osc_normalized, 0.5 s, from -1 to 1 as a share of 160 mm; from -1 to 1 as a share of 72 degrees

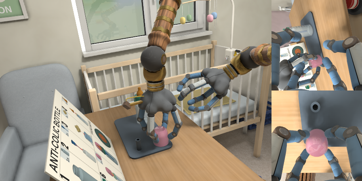R 727 -406 50, 0 0 -100, -84 -54 0, 58, tips 0 -37 179, 40 0 179, 0 41 179, -40 0 179. L 545 -451 108, 65 -50 -57, -75 -32 -58, 77, tips 0 35 179, 62 0 179, 0 -62 179, -35 0 179. Camera 1083 145 497, -42 -83 -38, -86 49 -12

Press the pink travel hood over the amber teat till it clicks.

[-0.002, 0.002, 0.002, 0.000, 0.000, 0.000, 0.61, 0.000, 0.038, -0.012, -0.040, 0.000, -0.012, -0.003, -0.032, -0.012, 0.038, 0.001, -0.011, 0.000, 0.000, 0.000, 0.000, 0.000, 0.000, 0.21, 0.000, 0.000, 0.000, 0.000, 0.000, 0.000, 0.000, 0.000, 0.000, 0.000, 0.000, 0.000]
